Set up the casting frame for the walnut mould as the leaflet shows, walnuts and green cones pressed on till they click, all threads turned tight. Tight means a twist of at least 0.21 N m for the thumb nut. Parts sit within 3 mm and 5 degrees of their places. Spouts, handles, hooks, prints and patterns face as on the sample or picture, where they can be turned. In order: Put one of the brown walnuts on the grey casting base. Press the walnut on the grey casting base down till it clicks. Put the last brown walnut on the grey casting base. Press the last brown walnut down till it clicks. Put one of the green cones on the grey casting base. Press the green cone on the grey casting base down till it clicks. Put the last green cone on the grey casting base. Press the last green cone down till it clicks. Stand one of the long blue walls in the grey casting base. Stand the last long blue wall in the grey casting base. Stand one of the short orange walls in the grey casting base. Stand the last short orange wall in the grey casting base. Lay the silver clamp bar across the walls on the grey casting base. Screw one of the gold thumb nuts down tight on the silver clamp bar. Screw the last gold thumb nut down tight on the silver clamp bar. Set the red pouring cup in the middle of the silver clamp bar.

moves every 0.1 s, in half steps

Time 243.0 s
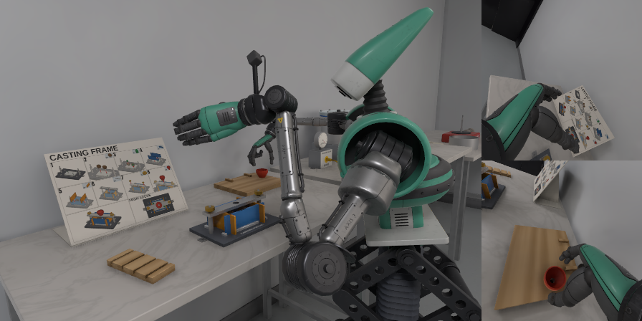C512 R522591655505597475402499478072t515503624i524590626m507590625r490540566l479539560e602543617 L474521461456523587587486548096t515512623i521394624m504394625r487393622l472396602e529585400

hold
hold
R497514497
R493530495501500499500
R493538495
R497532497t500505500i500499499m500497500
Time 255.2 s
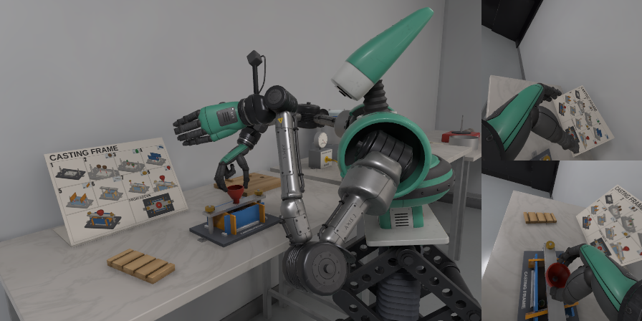C512 R491579519510596475403504478050t515514624i524579626m506579625r490543556l478542551e566533603 L474521461456523587587486548096t515512623i521394624m504394625r487393622l472396602e530585400

R501492499501500504500
R500492497500500506500
R500496497
R500502497
R501504499
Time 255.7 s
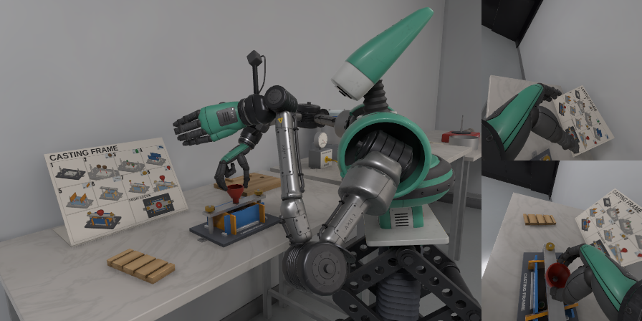C512 R491578519507597475402502478050t515514624i524579626m506579625r490543556l478542551e566533603 L474521461456523587587486548096t515512623i521394624m504394625r487393622l472396602e530585400

R500504500
R500504500
R500506500
R501510499
R501512499
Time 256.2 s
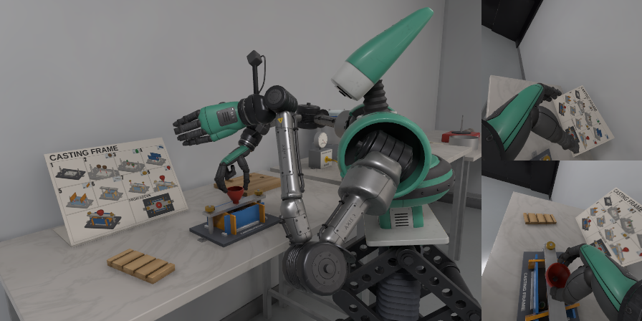C512 R491580519507597475402501478050t515514624i524579626m506579625r490543556l478542551e566534603 L474521461456523587587486548096t515512623i521394624m504394625r487393622l472396602e530585400

R500512500
R500512500
R500510500
R500508500
R500508500
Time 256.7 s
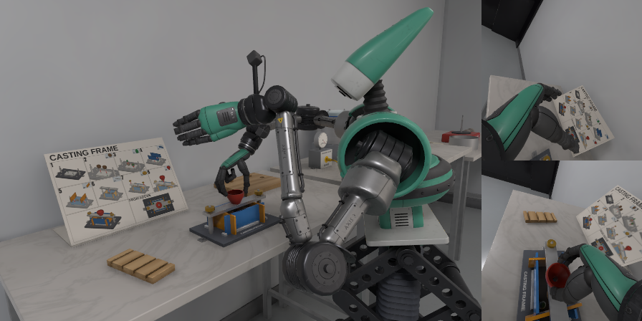C512 R491583519507597475403502478050t515514624i524579626m506579625r490543556l478542551e566535603 L474521461456523587587486548096t515512623i521394624m504394625r487393622l472396602e530585400

R500506500
R500498500
R500498500
hold
hold
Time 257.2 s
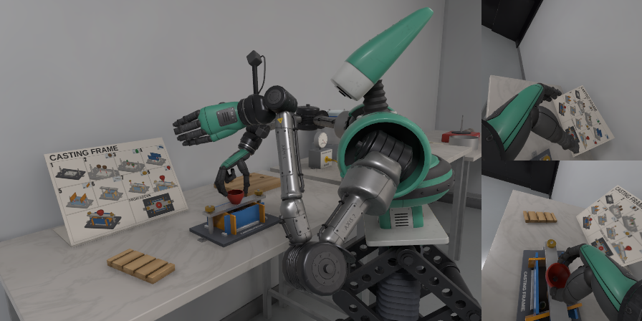C512 R491583519507597475402502478050t515514624i524579625m506579625r490543556l478542551e566535603 L473521461456523587587486548096t515512623i521394624m504394625r487393622l472396602e530585400

hold
hold
hold
hold
Rt500508499i499496499m500497499
R501498499t500501500i500499500m500499500
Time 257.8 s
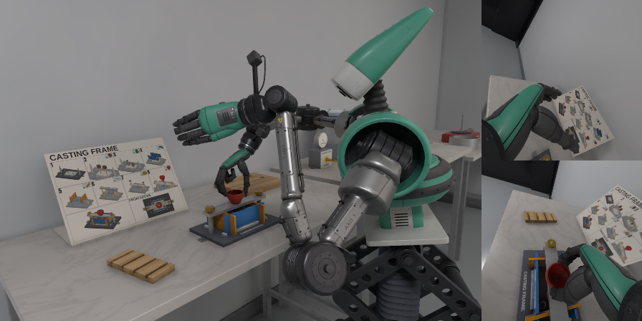C512 R491583519507597475402502478050t515514624i524579625m506579625r490543556l478542551e566535603 L474521461456523587587486548096t515512623i521394624m504394625r487393622l472396602e530585400

Rt500499500i500501500m500501500
R500500500t500499500i500502500m500502500
Rt500499500i500502500m500502500
Rt500498500i500503500m500503500
Rt500494500i500506500m500506500r500499502l500499501
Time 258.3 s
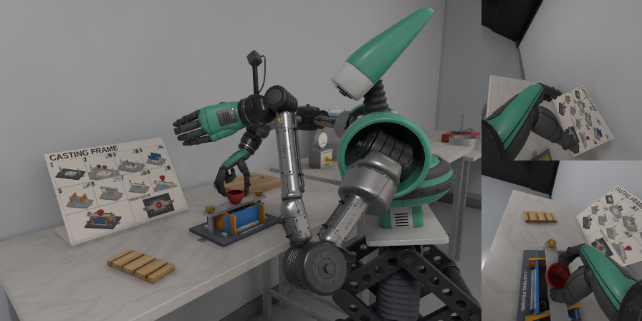C512 R491583519507597475403502478056t515511624i524582625m506582625r490543556l478542551e566535603 L474521461456523587587486548096t515512623i521394624m504394625r487393622l472396602e530585400

Ri500505500m500505500r500498506l500498505
Rt500497500r500499505l500499504
Rr500499503l501498504
R501488499r500500502l501499504
R501470499r500500502l501499504
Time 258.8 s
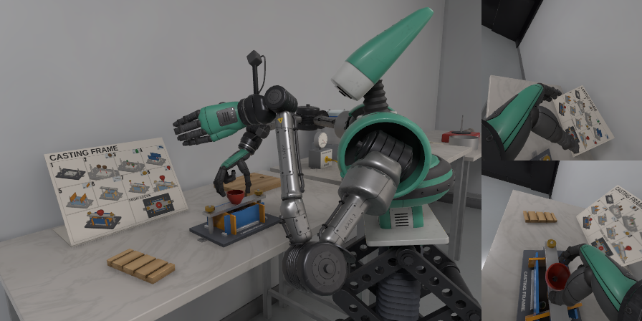C512 R491582519507597475402502478065t515507624i524587625m506587625r490541561l479539556e566535603 L474521461456523587587486548096t515512623i521394624m504394625r487393622l472396602e530585400

R503452500r500500502l500501503
R506444500t500499500m500501500r500500502l500500502
R517442495t500494500i500506500m500506500r500500502l500500501
R532442490t500490500i500510500m500510500r500500502
R552444486e518468505
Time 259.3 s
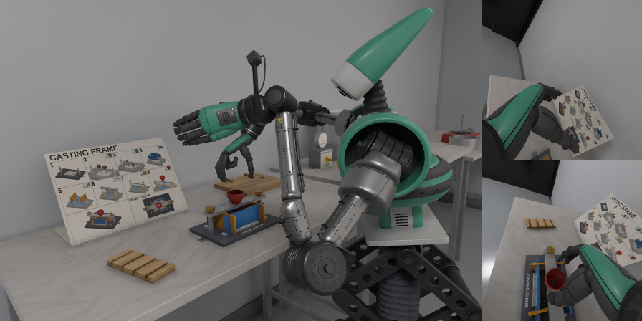C512 R495569518507597475402501478075t515502624i524592626m506592625r490541565l479539559e567530603 L473521461456523587587486548096t515512623i521394624m504394625r487393622l472396602e530585400

R566444484r500499501
R572450481r500499501
R567456482
R552464486
R536474489
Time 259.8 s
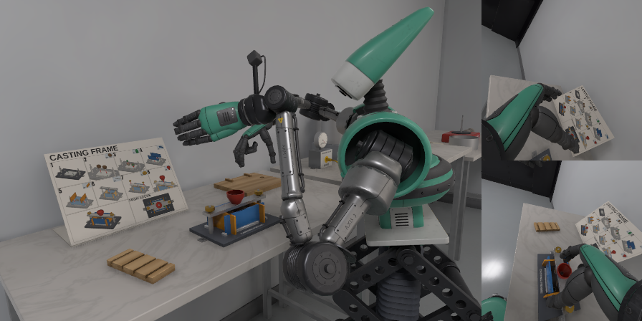C512 R511557513507597475402501478085t515496624i524597625m506597625r490540566l479539559e573524605 L474521461456523587587486548096t515512623i521394624m504394625r487393622l472396602e530585400

R520486495
R509494498
R501498499500500500500
hold
R500500500
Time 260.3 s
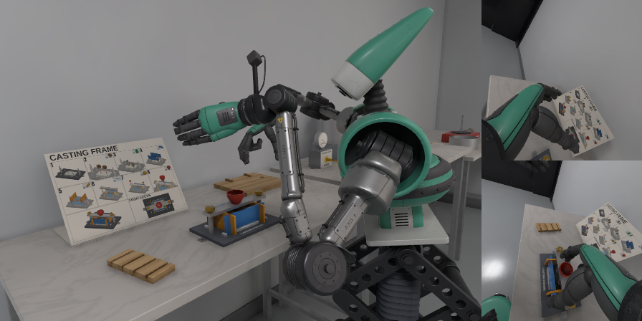C512 R513555513507597475402501478085t515496624i524597625m506597625r490540566l479539559e573523605 L474521461456523587587486548096t515512623i521394624m504394625r487393622l472396602e530585400

hold
hold
hold
hold
hold
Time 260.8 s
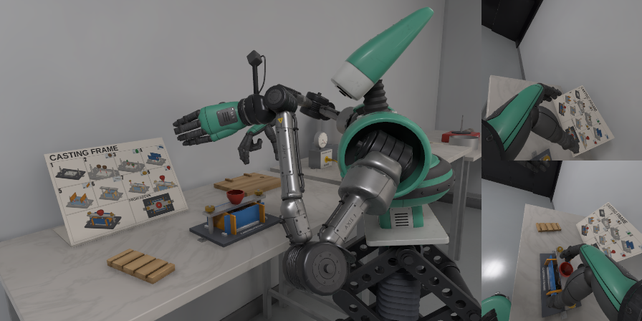C512 R513555513507597475402501478085t515496624i524597625m506597625r490540566l479539559e573523605 L474521461456523587587486548096t515512623i521394624m504394625r487393622l472396602e530585400

done
